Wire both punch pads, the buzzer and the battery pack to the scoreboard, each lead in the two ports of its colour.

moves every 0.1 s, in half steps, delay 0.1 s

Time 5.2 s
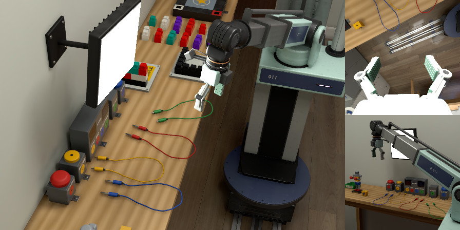C540 R540742553491600499559506580096e558695573

hold
B495500500
B482500500
B466500500
B458500500
B461500500
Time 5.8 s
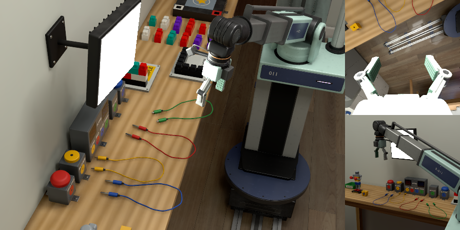C540 R542742562491600499559506580096e559695579

B474500500
hold
hold
hold
hold
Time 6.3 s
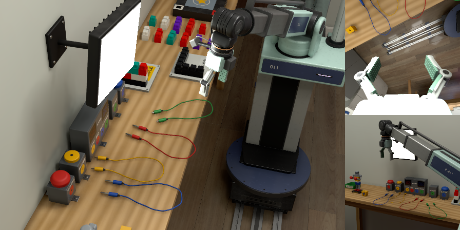C540 R544742571491600499559506580096e562695591

hold
hold
R489506497498512501500
R478514494498526504491
R456530489493552509500
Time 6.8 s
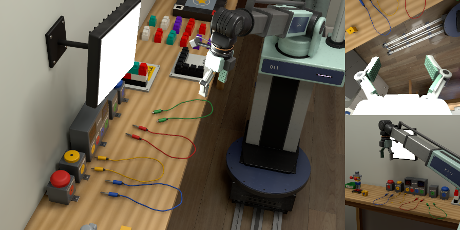C540 R543742571491600499561507579096e562696590

R440544485491574512484
R419562481488594514500
R406578479484604516493
R399590478482608517500
R398598481481610518493
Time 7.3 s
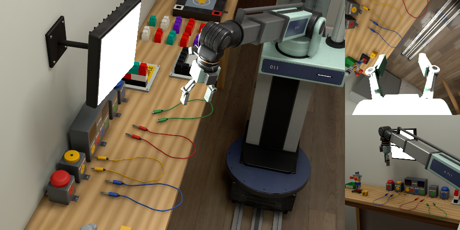C540 R530753567482598499592517535073e555704587

R401604482479610519500
R399608483476610521492
R400614485473608521500
R400616485471608522493
R402620484468606521500
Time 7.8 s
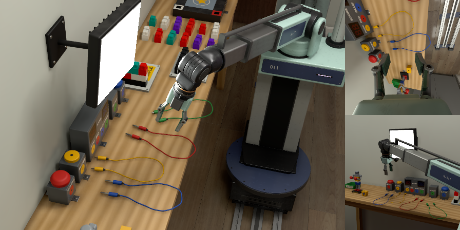C540 R510774564469595503587529460055e543723582

R402624484467604522492
R402626484465600523500
R405628484463598524494
R408626482463590524500
R414622481464584521495
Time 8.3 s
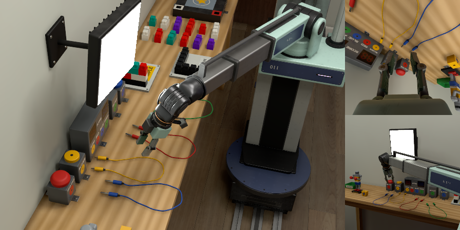C540 R490799561458591507535523409037e531747576

R423610483466574520500
R435594485466566518500
R452570489474550515500
R468548493481534511500
R482526497490520506500
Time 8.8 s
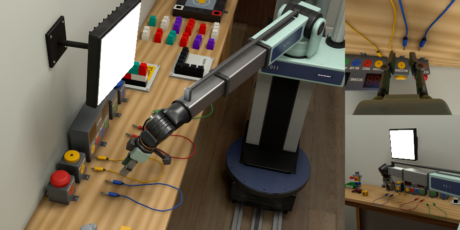C540 R476819557451587509487503401032e521767571

hold
hold
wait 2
R497512499
R490524499500498500500
R483542499
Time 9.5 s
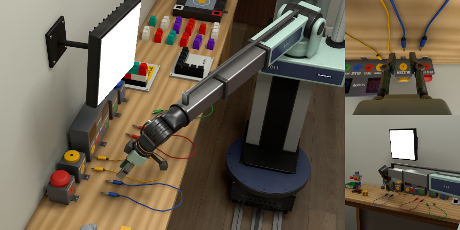C540 R475821557450586509481500402032e520771571

R480552498500496500500
R483556499
R490550499
R495538499
R498526501
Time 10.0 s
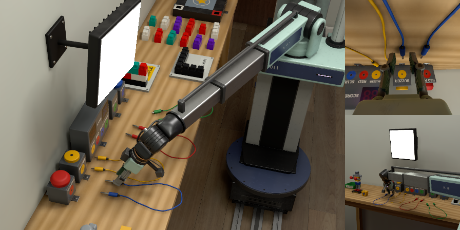C540 R472830557450586509483500401032e517779571

R500514500
hold
hold
R500502500500500500468
hold
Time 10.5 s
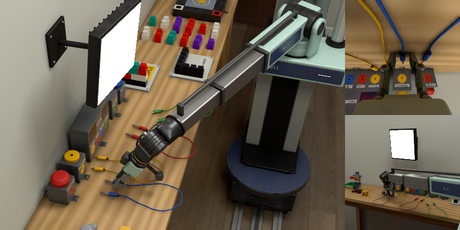C540 R471834557450586509483500401032e517782570

hold
hold
hold
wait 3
R499486498
R500466500
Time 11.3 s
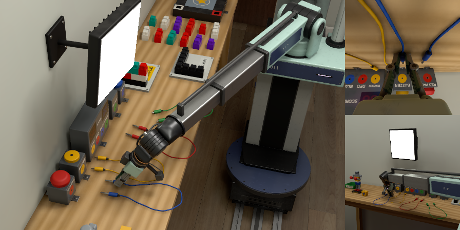C540 R472834557450586509483500401013e517782571

R500430507
R501402525
R501404560500502500500
R502420598500504500500
R503454631500506500500
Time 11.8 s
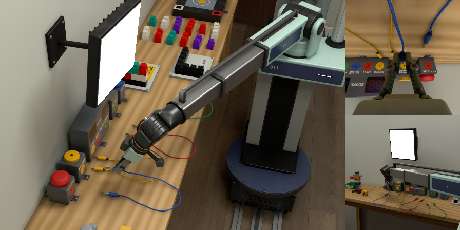C540 R472819562450586509483500402013e517771573

R505476646500506500500
R505492653500506500500
R502500652500506500500
R498510645500506500500
R493524630503506501500
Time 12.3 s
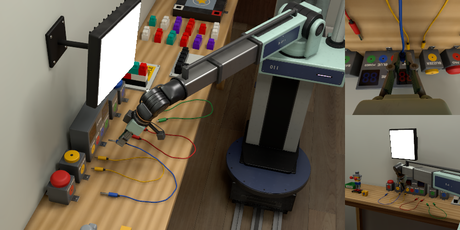C540 R472815591450586510479499402013e519765599

R485540600
R477552572
R477550544500502500500
R481540523
R489526509
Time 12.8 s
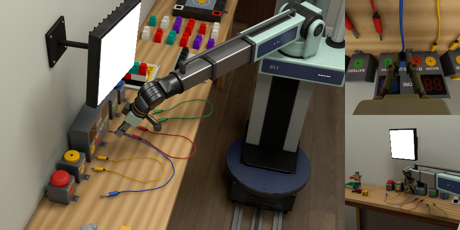C540 R469823608450586512476500403013e517772616

hold
hold
hold
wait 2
R492498502
R482498506
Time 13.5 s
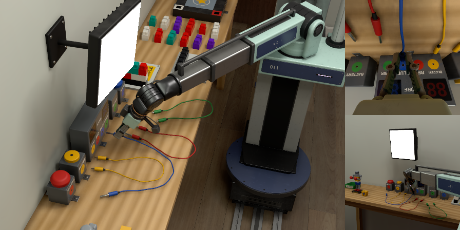C540 R468825608450586512476500403013e516774617

R474498506
R471500506
R471500506
R471500506
R470500508
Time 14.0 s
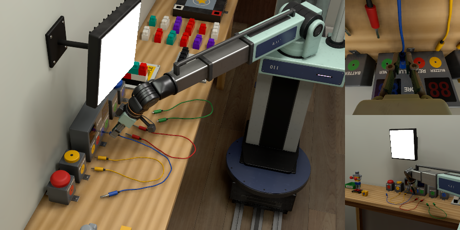C540 R463825609450586512476500403013e512774617

R470500508
R468500509
R466500509
R466500509
R463502508
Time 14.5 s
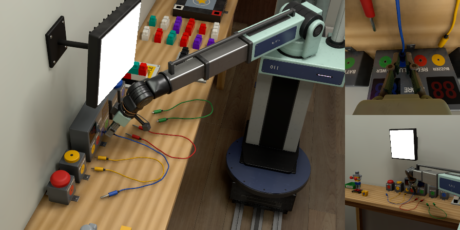C540 R459825610452587512476500403013e507774618

R469502507
hold
hold
R494500501
R503500498
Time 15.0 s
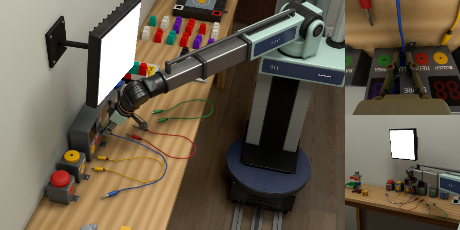C540 R457825611452587512476500403013e504774619

R506500499
hold
hold
hold
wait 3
R504500500502500499513
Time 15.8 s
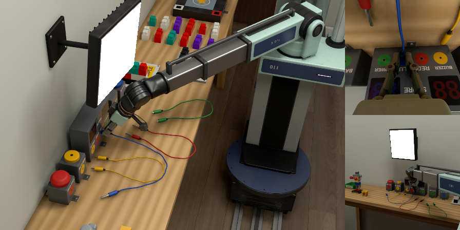C540 R457825611450586512476499403013e506774619

hold
hold
hold
hold
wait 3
R510488497
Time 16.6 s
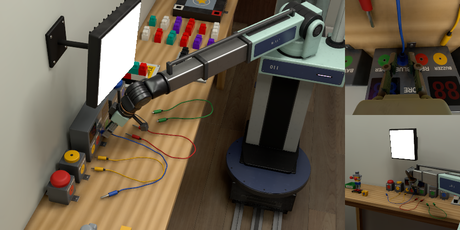C540 R457825611450586512476500403026e506774618

R518474492
R528456469500496500500
R529448443498494501500
R510464411500488500500
R488490389500484500500
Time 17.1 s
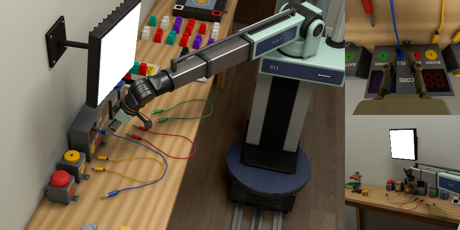C540 R461819606450586511478500402026e509770615

R473520391500486500500
R471540408500490500500
R479542438
R488536463
R493522481498498501500
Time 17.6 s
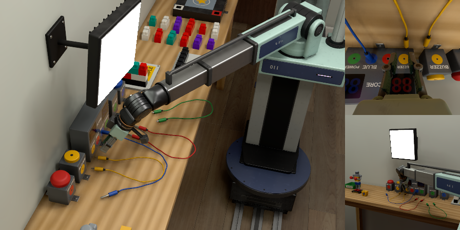C540 R457823588449586508485500401026e506772600

R498512492
hold
hold
hold
R497512499500496500500
R496526500500492500500
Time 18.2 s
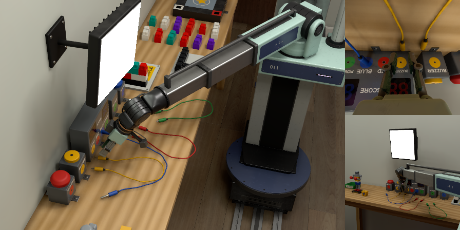C540 R457825586449586507486500401026e505774598

R493540500500490500500
R494544501
R496538500
R498530501
hold
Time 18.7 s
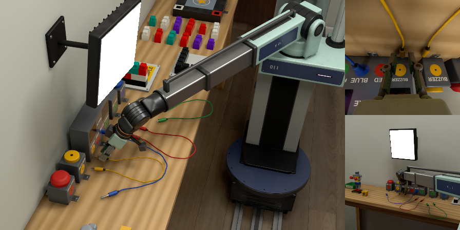C540 R456832586449586504491500400026e504780599

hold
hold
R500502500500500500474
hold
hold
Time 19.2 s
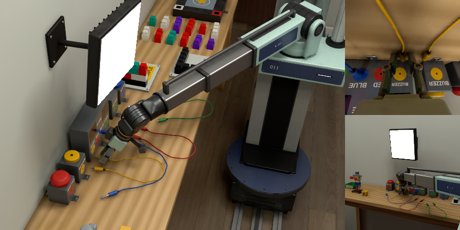C540 R456834586449586504491500400025e504782599

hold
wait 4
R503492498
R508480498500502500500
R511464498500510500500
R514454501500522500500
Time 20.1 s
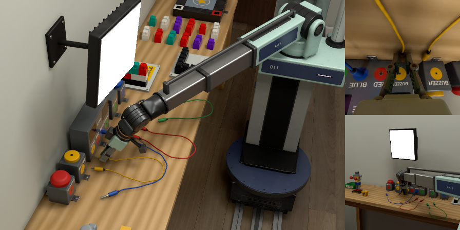C540 R456833586449586504491500400013e504781599

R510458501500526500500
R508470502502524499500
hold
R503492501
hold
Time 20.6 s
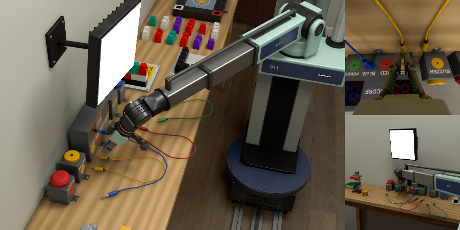C540 R458826586450586512477500403000e505775596

hold
hold
R497502499500490500512
R495506499500482500526
R492514498500472500500
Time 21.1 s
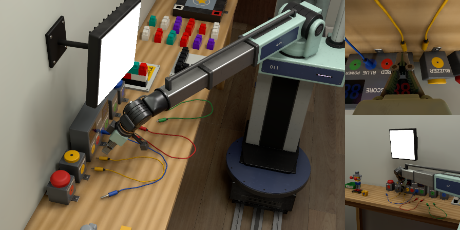C540 R458825586450586511478500402004e506775595

R489522497500470500500
R492534498498476501500
R495540499
R499538498
R500528500
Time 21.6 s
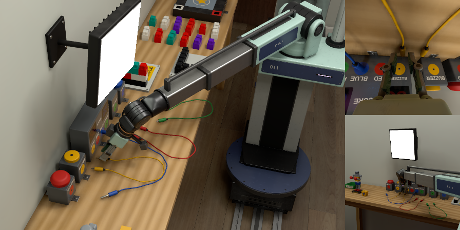C540 R457831586449586503494500400026e505779600

R500516500
hold
hold
R500502500500500500474
hold
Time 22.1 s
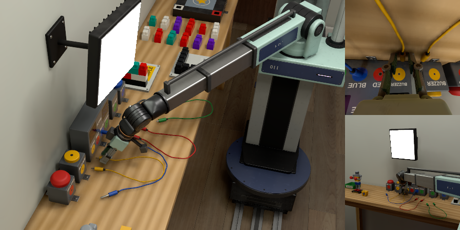C540 R457834586448586503494500400026e505782600

hold
hold
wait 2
R502490499
R503478498500502500500
R507462500500514500500
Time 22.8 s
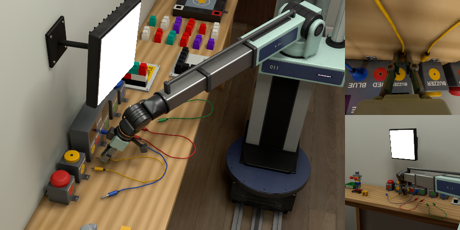C540 R457833586449586503494500400013e505782600

R508454502501528502500
R508460502501532502500
R506472503501528502500
R504484502
R499492503500508500500
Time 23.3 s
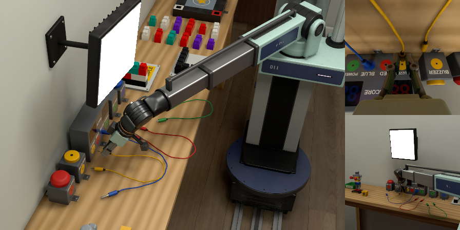C540 R458826586449585511478500402013e506776596

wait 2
R500500500
hold
R496500500
R486500504
R478500506
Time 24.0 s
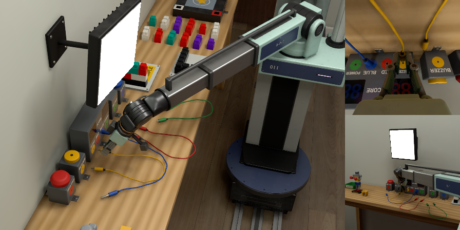C540 R458825586449585512476500403013e506775595

R472500507
R469500507
R467500508
R469500507
R467500508
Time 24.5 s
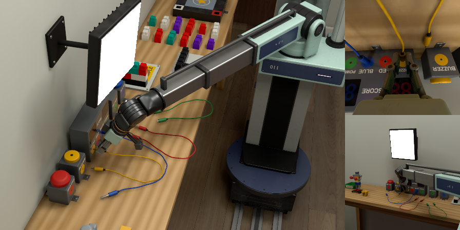C540 R453825587450586512476500403013e501775596

R472500507
R474502506
R475502505
hold
hold
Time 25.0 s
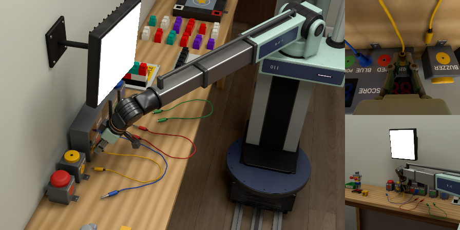C540 R451825588451586512476500403013e498774597

R494502501
R503500501
R504500500
hold
hold
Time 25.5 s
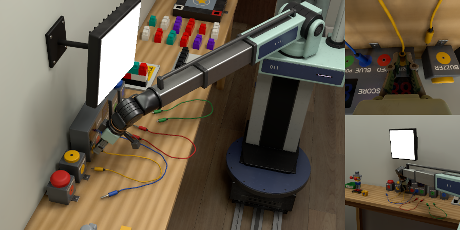C540 R451825588450586512476500403013e499775597

hold
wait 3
R504500500502500499513
hold
R504500500
hold
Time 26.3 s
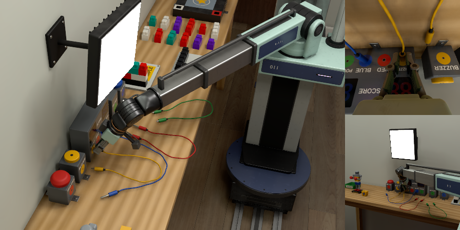C540 R451825588449585512476500403021e499775596

hold
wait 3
R511488498
R520474491
R531460466500494500500
R532460439498488501500
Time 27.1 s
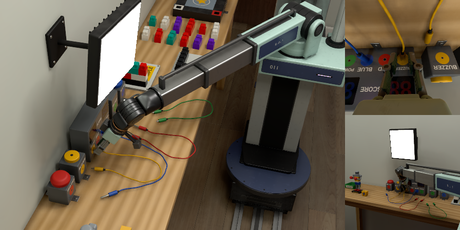C540 R453824587450585513476500403026e501774596

R517486423500482500500
R500514421500482500500
R489534439
R490536459
R496524481
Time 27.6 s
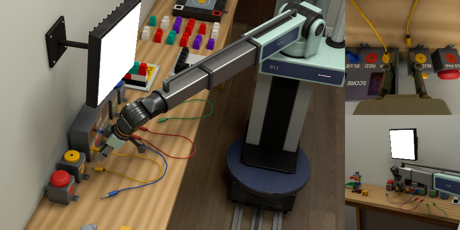C540 R455822575449585508486500401026e503772587

R499512494498498501500
R499504498
hold
R498500501500500500500
hold
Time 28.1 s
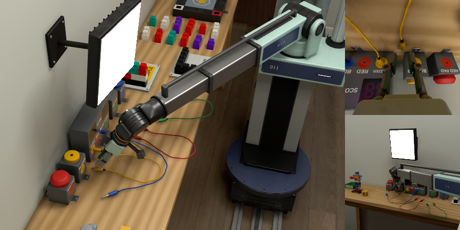C540 R455825572448585506487500401026e503775585

R498508501
R497520499500496500500
R497532499500494500500
R497542499
R497540499
R497534499
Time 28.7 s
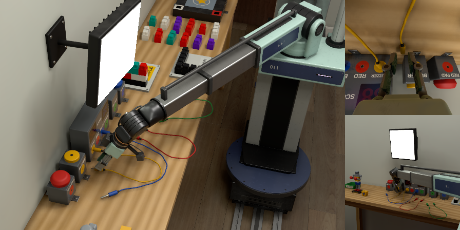C540 R454829572448585506489500401026e502778586

R500522500
R500512500
hold
hold
R500500500500500500474
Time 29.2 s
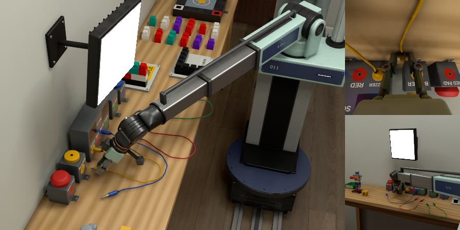C540 R454834572448585505489500401026e502782586

hold
hold
hold
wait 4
R502488499
R502476496
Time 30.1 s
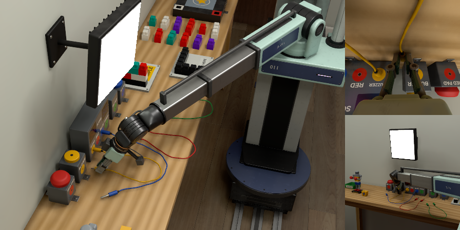C540 R454834572448585505489500401013e502782586

R503458485500504500500
R498448469500510500500
R490458452500516500500
R485474444500520500500
R487490450500520500500
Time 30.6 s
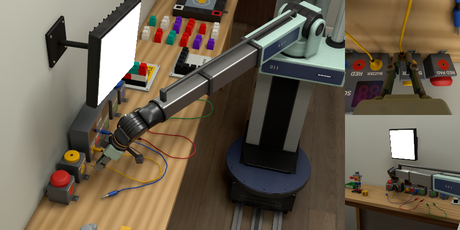C540 R454826567448585508484500401013e502776581

R489498462500516500500
R494500478
hold
hold
hold
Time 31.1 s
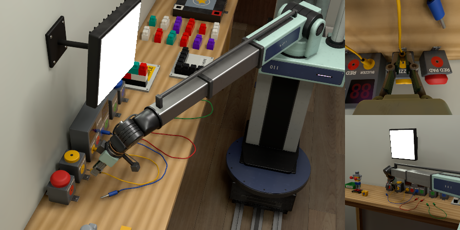C540 R452825561449585512476500403013e499775572

hold
R492502502
R481502504
R472502507
R467500508
R467500508
R469500507
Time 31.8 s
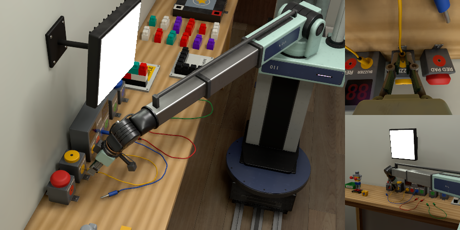C540 R448825562449585512476500403013e495775572

R469500507
R469500507
hold
R477502504
hold
